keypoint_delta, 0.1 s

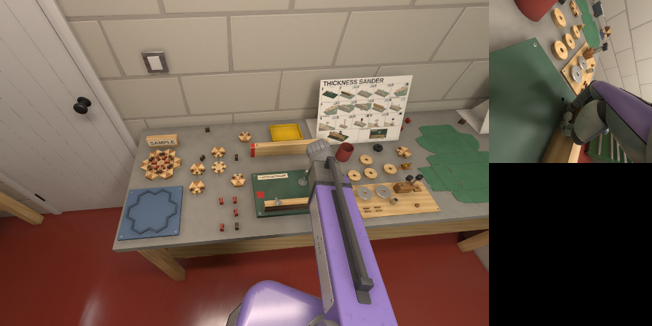R 347 783 435, -7 91 -40, 99 9 4, 3, tips 15 31 121, 16 66 122, 7 33 76, -8 29 69, -17 30 60. Base. Camera 829, 0 80 60, 100 0 0

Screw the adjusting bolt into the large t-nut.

R532507503432474495446493496t500493500i499505500m500500506r500501503l499500505 B500500500
